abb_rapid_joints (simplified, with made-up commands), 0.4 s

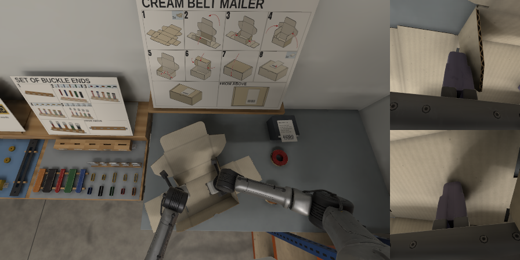R joints 12 32 -69 100 32 -64 46, 251 -101 15, -5 23 -97, 26 -94 -23, 0. L joints -21 -1 -29 107 -16 -80 43, 250 63 54, 18 2 -98, 26 -97 3, 0. Torso joints 584. Base. Head -8 69. Camera 215 -8 887, 36 -5 -93, -14 -99 0
T_ROB_R: MoveAbsJ [11.7,32.4,-69.2,100.0,32.1,-63.9,46.1], v10, fine, tool0;
T_ROB_R: g_MoveTo 0.0;
T_ROB_L: MoveAbsJ [-20.6,-0.6,-29.1,106.8,-16.4,-80.3,43.4], v10, fine, tool0;
T_ROB_L: g_MoveTo 0.0;
Set_torso [583.7];
Set_base [0.0,0.0,0.0];
Set_head [-8.0,68.8];

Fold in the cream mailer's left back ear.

T_ROB_R: MoveAbsJ [11.9,32.0,-69.3,98.6,33.1,-63.1,45.0], v20, fine, tool0;
T_ROB_L: MoveAbsJ [-16.6,-5.3,-30.8,96.9,-20.1,-78.4,45.9], v150, fine, tool0;
Set_base [0.0,0.1,0.0];
